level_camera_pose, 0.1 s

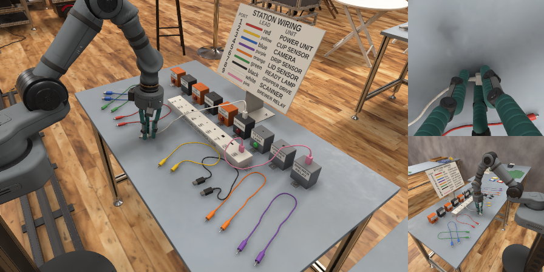R -210 677 866, -12 99 -2, -60 -9 -80, 23. Base. Camera 694, 0 62 78, 100 0 0
R447669467488599498440491420023 B500500500

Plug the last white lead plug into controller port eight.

R448667467488599498440491420000
